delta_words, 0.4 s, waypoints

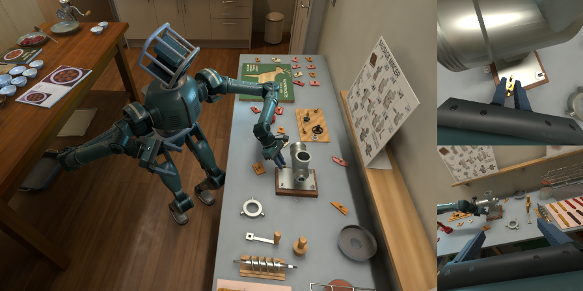R -198 779 660, 91 40 -10, -11 0 -99, 110. L 249 1036 838, 47 82 -34, -58 0 -81, 17. Base. Camera 1118, -4 73 69, 100 5 0

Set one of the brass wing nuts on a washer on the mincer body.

R right 0 L right 1 down 11 near 1 cw 1 close 7 B500500500
